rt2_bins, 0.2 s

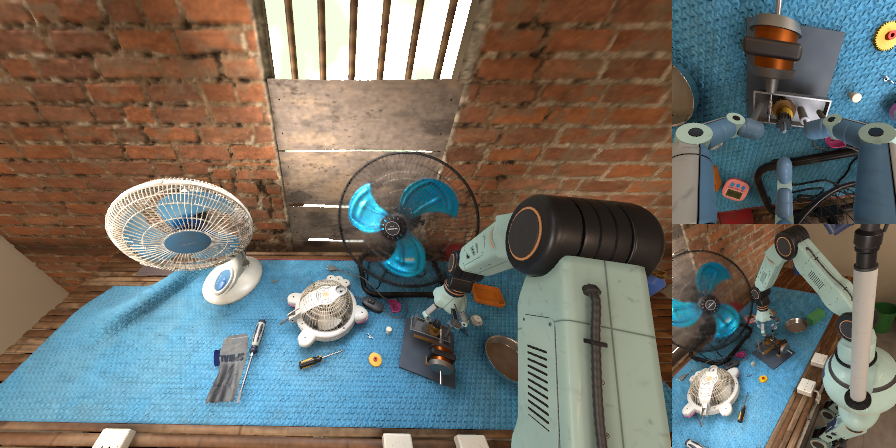R 471 -133 866, -1 0 -100, 68 74 0, 47, tips 0 -32 132, 28 16 132, -27 16 132. Base. Camera 58 211 1569, 80 1 -60, 1 -100 0

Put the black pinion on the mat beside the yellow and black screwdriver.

0 128 128 128 128 128 128 170 128 128 128 128 128 128 128 128 128 128 128 128
